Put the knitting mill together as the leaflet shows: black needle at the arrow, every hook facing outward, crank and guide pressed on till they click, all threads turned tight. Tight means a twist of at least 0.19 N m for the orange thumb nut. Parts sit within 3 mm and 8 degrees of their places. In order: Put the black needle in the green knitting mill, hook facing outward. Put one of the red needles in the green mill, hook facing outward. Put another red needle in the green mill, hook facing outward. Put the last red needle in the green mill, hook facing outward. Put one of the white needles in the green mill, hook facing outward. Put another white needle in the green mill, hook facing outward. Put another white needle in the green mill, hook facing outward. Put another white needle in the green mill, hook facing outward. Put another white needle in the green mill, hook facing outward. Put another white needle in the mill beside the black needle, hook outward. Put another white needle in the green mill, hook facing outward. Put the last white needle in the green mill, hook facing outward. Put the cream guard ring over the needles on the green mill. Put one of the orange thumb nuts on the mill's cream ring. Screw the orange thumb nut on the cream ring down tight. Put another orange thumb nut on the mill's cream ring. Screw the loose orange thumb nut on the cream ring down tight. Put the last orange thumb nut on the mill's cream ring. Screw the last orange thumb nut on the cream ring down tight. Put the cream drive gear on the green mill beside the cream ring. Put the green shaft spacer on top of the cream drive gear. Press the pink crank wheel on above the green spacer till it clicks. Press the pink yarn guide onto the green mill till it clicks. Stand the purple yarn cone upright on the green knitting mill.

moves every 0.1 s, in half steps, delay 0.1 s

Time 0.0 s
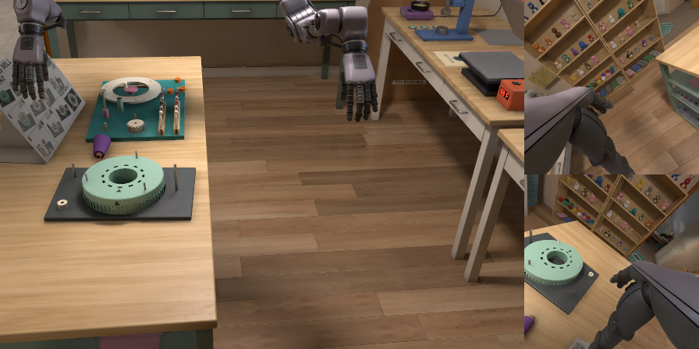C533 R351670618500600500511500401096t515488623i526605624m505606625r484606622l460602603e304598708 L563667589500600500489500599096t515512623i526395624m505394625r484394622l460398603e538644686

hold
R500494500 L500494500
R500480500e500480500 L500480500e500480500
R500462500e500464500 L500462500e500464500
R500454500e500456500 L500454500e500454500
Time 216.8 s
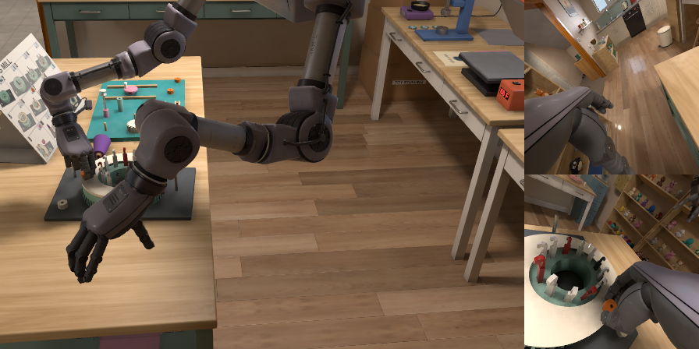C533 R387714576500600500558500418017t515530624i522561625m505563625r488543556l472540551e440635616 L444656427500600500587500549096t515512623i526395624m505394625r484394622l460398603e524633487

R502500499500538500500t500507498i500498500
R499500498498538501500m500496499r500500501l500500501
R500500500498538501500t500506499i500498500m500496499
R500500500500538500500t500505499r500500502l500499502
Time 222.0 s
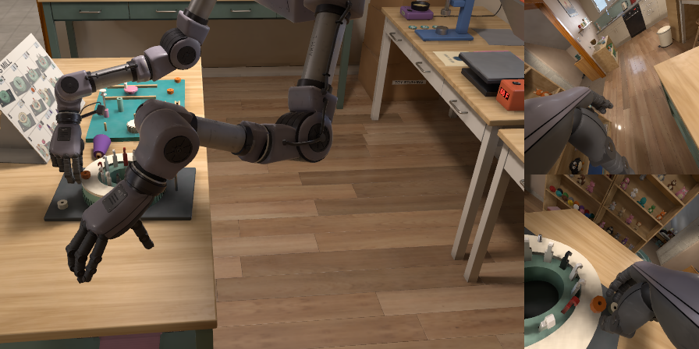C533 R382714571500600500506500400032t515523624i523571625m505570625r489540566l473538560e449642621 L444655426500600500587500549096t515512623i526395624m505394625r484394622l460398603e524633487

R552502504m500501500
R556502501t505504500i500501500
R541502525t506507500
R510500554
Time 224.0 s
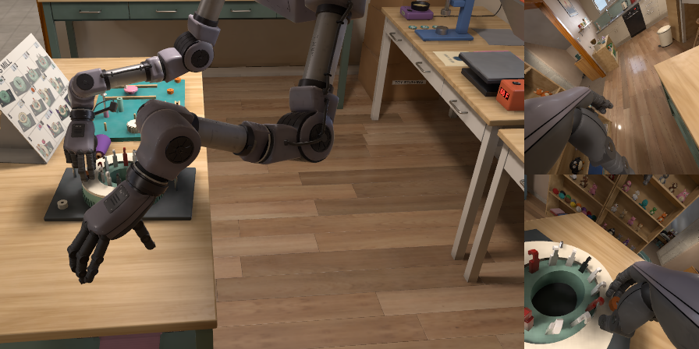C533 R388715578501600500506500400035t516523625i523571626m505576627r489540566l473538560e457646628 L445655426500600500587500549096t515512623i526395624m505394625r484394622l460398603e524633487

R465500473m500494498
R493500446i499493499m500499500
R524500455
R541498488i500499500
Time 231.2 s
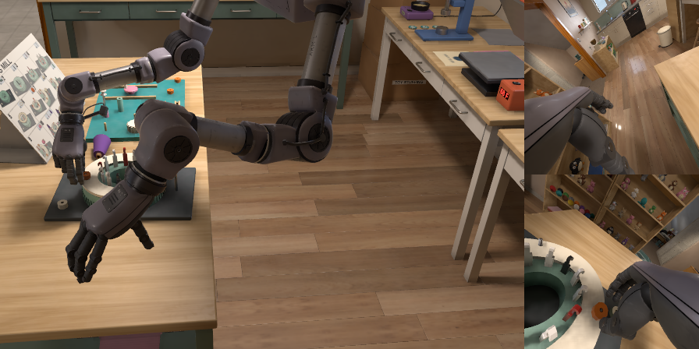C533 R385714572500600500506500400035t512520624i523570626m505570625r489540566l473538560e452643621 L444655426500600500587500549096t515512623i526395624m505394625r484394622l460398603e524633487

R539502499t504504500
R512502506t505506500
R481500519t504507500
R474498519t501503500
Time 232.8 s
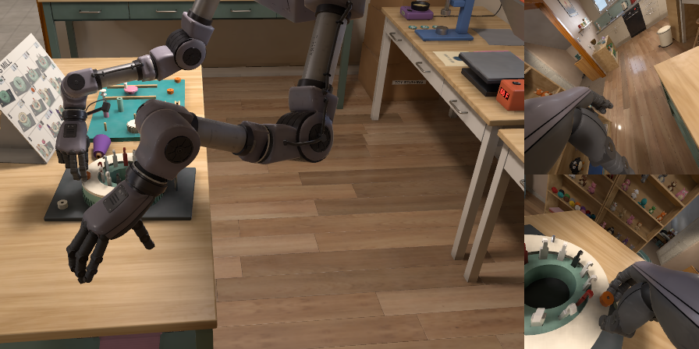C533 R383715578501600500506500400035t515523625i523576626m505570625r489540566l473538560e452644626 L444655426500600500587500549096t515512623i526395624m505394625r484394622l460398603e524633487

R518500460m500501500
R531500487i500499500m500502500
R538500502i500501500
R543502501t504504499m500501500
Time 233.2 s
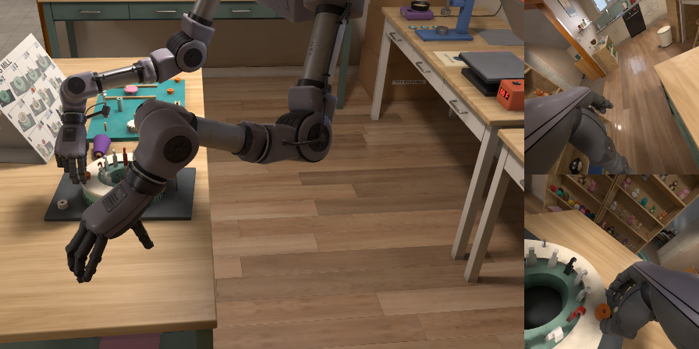C533 R386714572500600500506501400036t511519625i523570625m505570625r489540566l473538560e454644622 L444656427500600500587500549096t515512623i526395624m505394625r484394622l460398603e524633487

R529502523t505506499
R508500548t504507499
R482500546t500501500
R466500515
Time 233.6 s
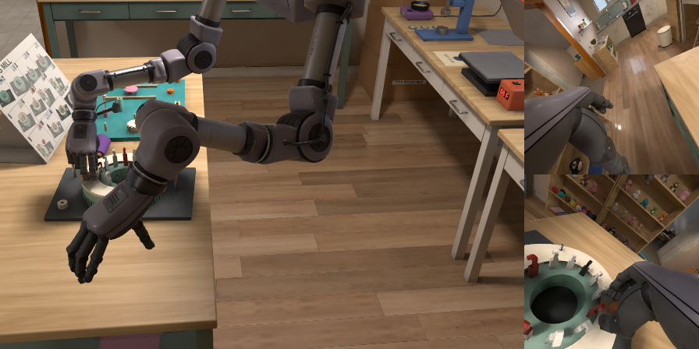C533 R391714578500600500506500400033t517524624i523571625m505574626r489540566l473538560e460647627 L444656427500600500587500549096t515512623i526395624m505394625r484394622l460398603e524633487

R454500502m500495499
R454500499m500493499
R472500476m500493499
R492498452i499494499m500498499
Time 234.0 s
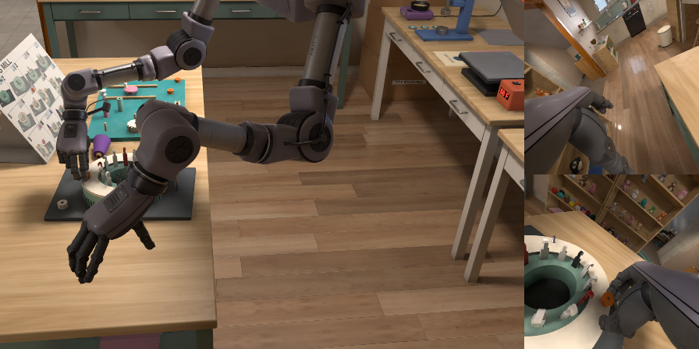C533 R384715578500600500506500400035t515523624i523575626m505571625r489540566l473538560e452644626 L444656426500600500587500549096t515512623i526395624m505394625r484394622l460398603e524633487

R519500459m500501500
R531500487
R538500502
R538502497499494498500
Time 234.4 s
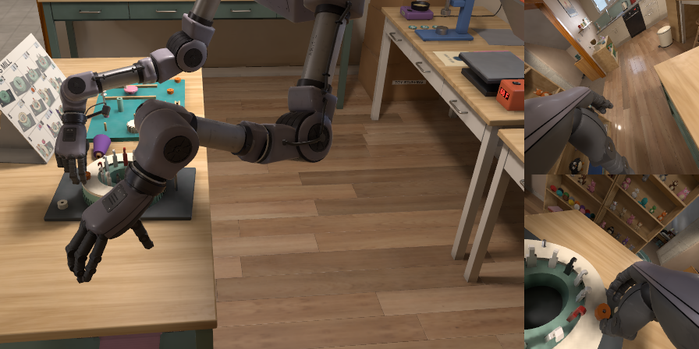C533 R386714572500600500506501400037t511519624i523570625m505570625r489540566l473538560e454644622 L444656427500600500587500549096t515512623i526395624m505394625r484394622l460398603e524633487

R515504507499464498500t505507500
R481502519500430500500
R473498520500412500500t501505500
R486496508500414500500
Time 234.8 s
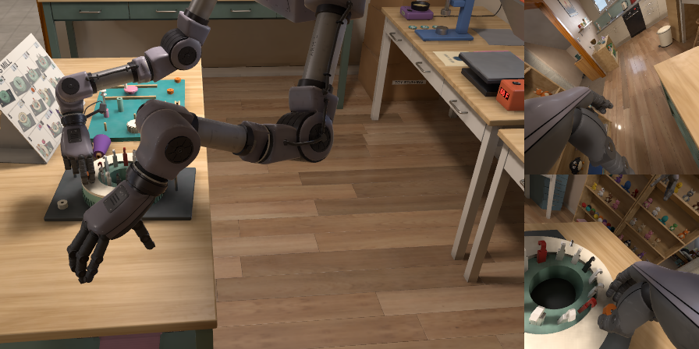C533 R387715575500600500538501407032t517524625i523570625m505571625r489540566l473538560e450642621 L444656427500600500587500549096t515512623i526395624m505394625r484394622l460398603e524633487

R501498502499444498500t499499500
R501498502499478498500t499497500
R502500503
hold
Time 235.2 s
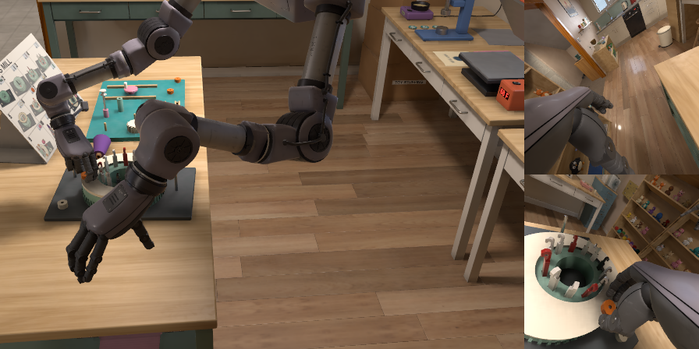C533 R387715575500600499566500425032t516524624i523570625m505571625r489540566l473538560e436632613 L444656427500600500587500549096t515512623i526395624m505394625r484394622l460398603e524633487

hold
Rt499500500
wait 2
R498500501
R500500503t500502500m500499500
Rt500505500i500496500m500495500
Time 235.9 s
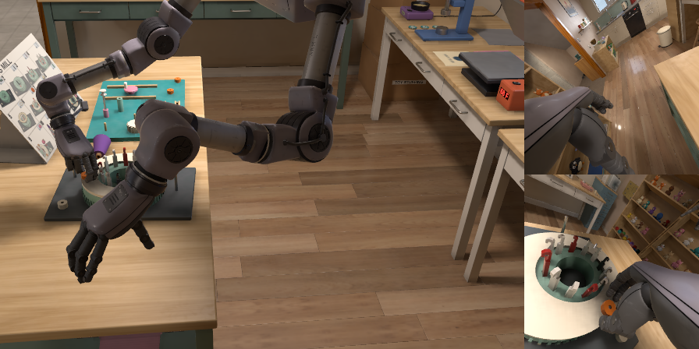C533 R387715575500600500566500425033t515523624i523570625m505570625r489540566l473538560e436632613 L444655427500600500587500549096t515512623i526395624m505394625r484394622l460398603e524633487

Rt500505500
Rt500505500i500496500m500495500
Rt500505500i500496500m500495500
Rt500500499i500496500m500495500
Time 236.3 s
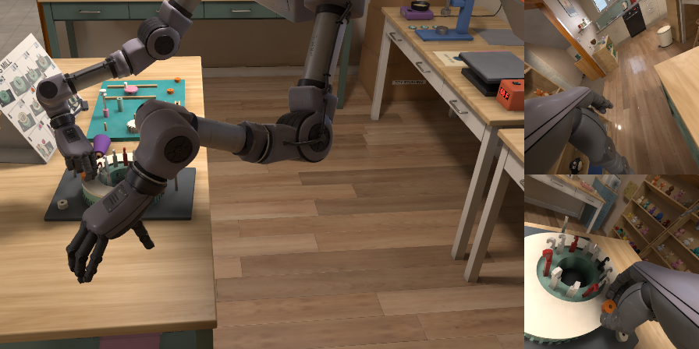C533 R387715576500600500566500425023t515528625i522566625m505565625r489540566l473538560e436632613 L444655427500600500587500549096t515512623i526395624m505394625r484394622l460398603e524633487

Rt500499500i500496500m500500499
Ri500496501m500501500
Ri500496500m500501500
Rt501506499i500498499m500497499
Rt501515496i500495497m500493497r500500497l500500497
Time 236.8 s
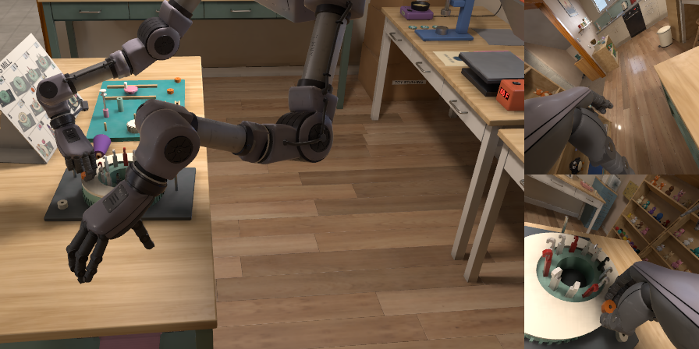C533 R387715575500600500566500425021t515527625i522562626m505565626r489540566l473538560e436632613 L444655427500600500587500549096t515512623i526395624m505394625r484394622l460398603e524633487

Rt501516495i500494497m500492497
R499500498500502500500t502518494i499492497m500491497r500500497
R499500498500516500500t502520493i499490497m500490496r500500497l500500498
R499500498500530500500t502522493i499489497m500489496r500500497l500500498
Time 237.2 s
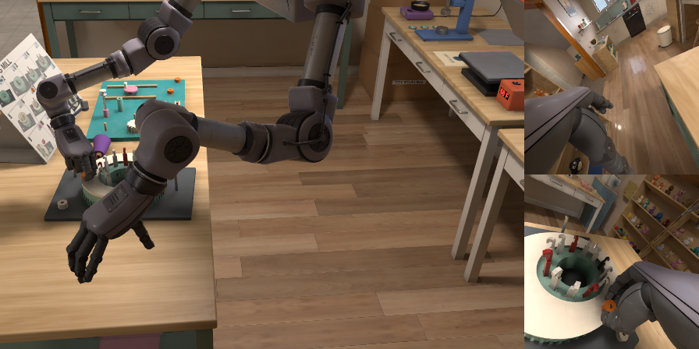C533 R387715576500600500565500424017t515530624i522561625m505563625r489540563l473538557e436632613 L444656427500600500587500549096t515512623i526395624m505394625r484394622l460398603e524633487

R500498497500538500500t503523492i499488496m500488495r500500497l500500498
R499498498500538500500t505526490i499487495m500487494r500501497l500500498
R499500498500538500500t506530488i499486495m500485494l500501498
R499500498498538501500t506531487m500485493r500501498l500501498
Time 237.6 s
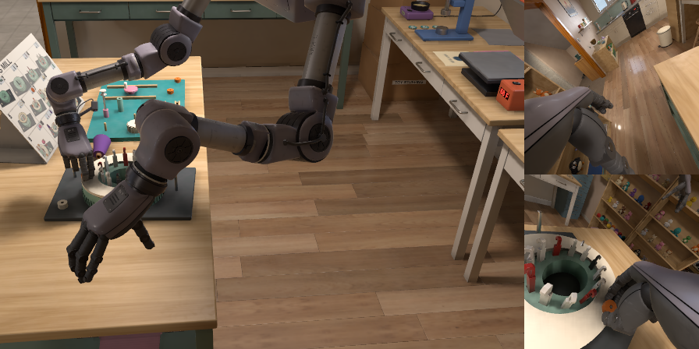C533 R387715575501600500543500410017t513530624i522560625m505563625r489541559l473538554e443638618 L444656427500600500587500549096t515512623i526395624m505394625r484394622l460398603e524633487

R499500498498540501500r500501498l500501498
R498500497500540500500t507531487m500485493l500501498
R496500498500540500500
R496498498500538503500i499486494r500501499l500501499
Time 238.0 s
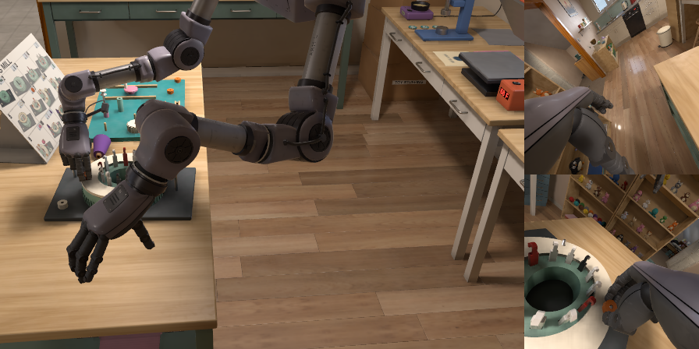C533 R387715575501600500516500401016t512530624i522560625m505563625r488542557l472539552e451643623 L444656427500600500587500549096t515512623i526395624m505394625r484394622l460398603e524633487

R496498498500538503500
R496500498500538500500
R494498499500530500500
R494498499501520502500t510531487i499487495
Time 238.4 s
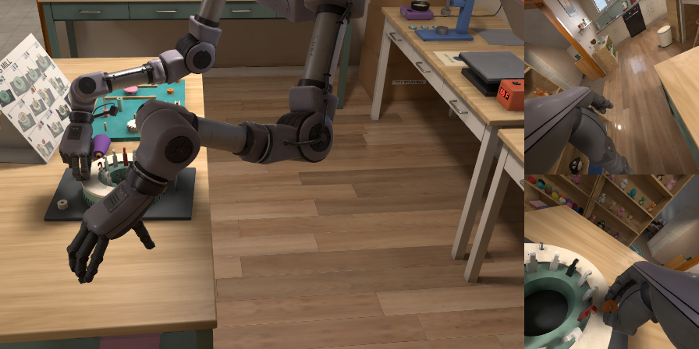C533 R388715575501600500490500401016t511530624i522560624m505563625r488543556l472540551e459646626 L444656427500600500587500549096t515512623i526395624m505394625r484394622l460398603e524633487

R494498499501514502500
R494498499501514502500
R494498499501514502500t512532486
R494498499501514502500
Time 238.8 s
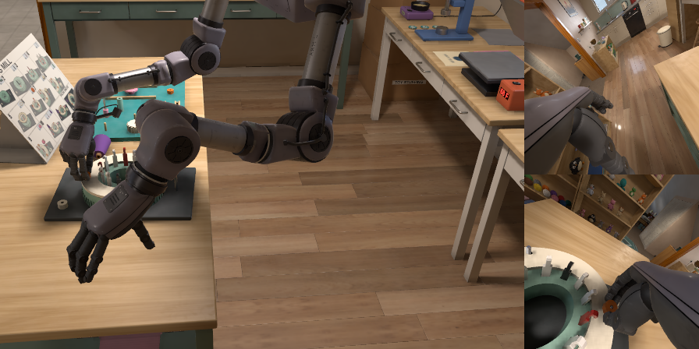C533 R388715575501600500479500402016t511530624i522560624m505563625r488543556l472540551e462647626 L444656427500600500587500549096t515512623i526395624m505394625r484394622l460398603e524633487

R494498499498514501500
R494498499498514501500
R497500500500496500500
R497500500503490500500
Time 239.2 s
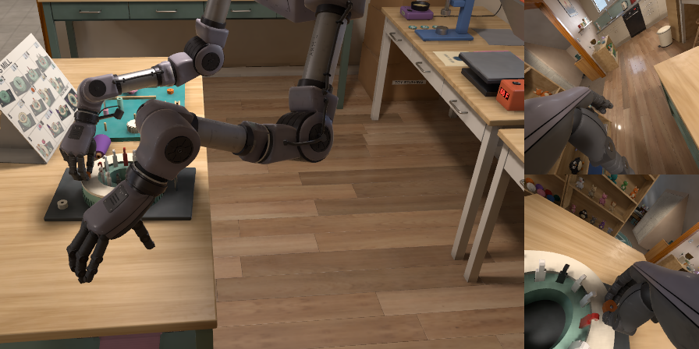C533 R387715575500600499472499404016t512530624i522560624m505563625r488543556l472540551e465648626 L444656427500600500587500549096t515512623i526395624m505394625r484394622l460398603e524633487

hold
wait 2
Rt506517495i499493498m500492497
Rt499500500i500499500m500499500
Rt500499500i500501500m500501500
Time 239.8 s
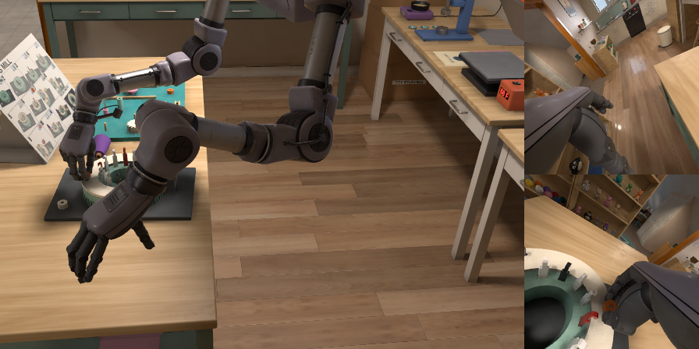C533 R387715575500600500476500403017t513530624i522561625m505563625r488543556l472540551e463648626 L444656427500600500587500549096t515512623i526395624m505394625r484394622l460398603e524633487

R500500500
R498500501500500500500t501501500i500501500m500501500
Rt501500500i500501500m500501500
Rt501496500i500505500m500505500
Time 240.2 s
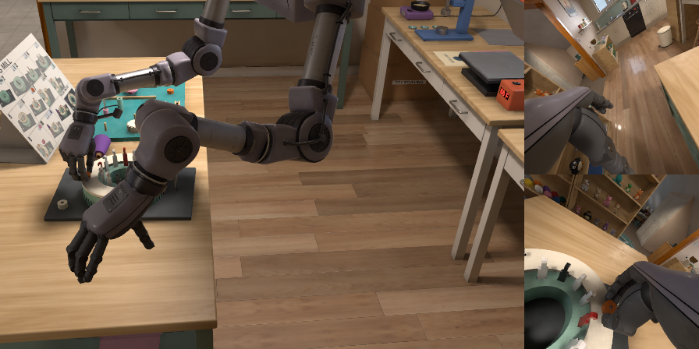C533 R387715575500600500476500403021t512527624i522563625m505565625r488543556l472540551e464648626 L444656427500600500587500549096t515512623i526395624m505394625r484394622l460398603e524633487

Rt502493500i501509500m500507500r500498505l500499504
Rt502494500m500505500r500499505
Rt501498500i500504500r500499505l500499504
Rr500499505l500499504
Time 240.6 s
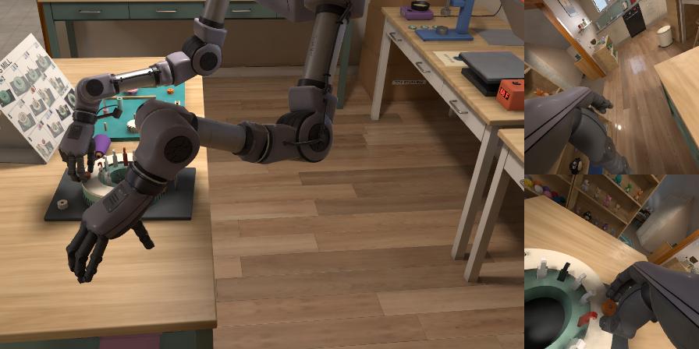C533 R387715575500600500476500403034t514522624i523571625m505571625r488541560l473539554e463648626 L444656427500600500587500549096t515512623i526395624m505394625r484394622l460398603e524633487

Rr500499505l500499504
R502492499l500499503
R502476499
R501454502t501500500
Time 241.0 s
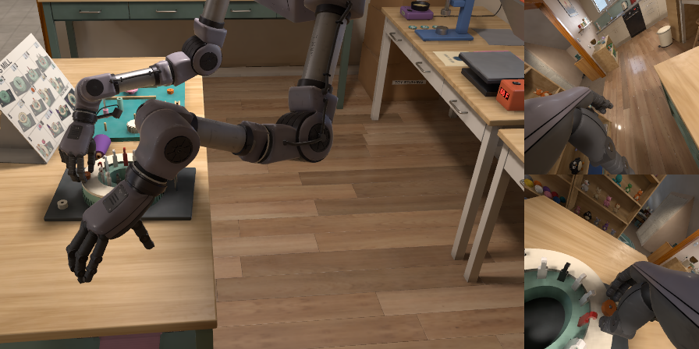C533 R387714575500600500476500403035t514522624i523572625m505571625r489540565l473538559e464648626 L444656427500600500587500549096t515512623i526395624m505394625r484394622l460398603e524633487

R501436502l500500501
R500432500
R499440498
R500460500
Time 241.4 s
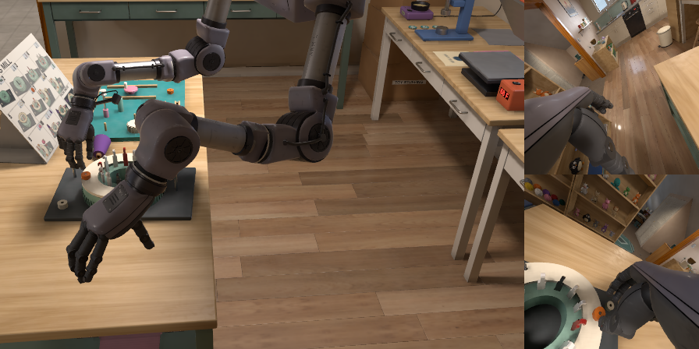C533 R387702575500600500476500403035t515522624i523572625m505571625r489540566l473538560e466648627 L444656427500600500587500549096t515512623i526395624m505394625r484394622l460398603e524633487

R500480500
hold
hold
B499499500
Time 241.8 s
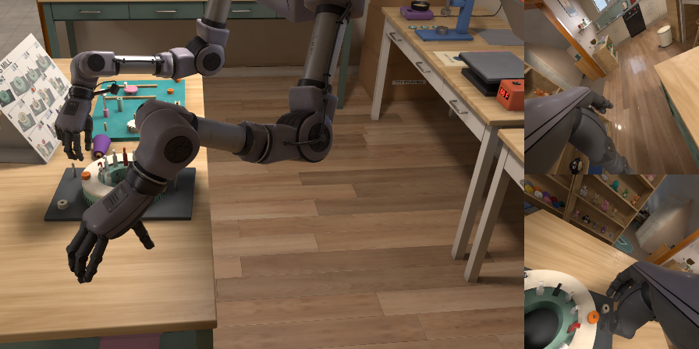C533 R387697575500600500476500403035t515522624i523572625m505571625r489540566l473538560e465648627 L444655427500600500587500549096t515512623i526395624m505394625r484394622l460398603e524633487

B493495500
B482486499
B469477498
B459469498
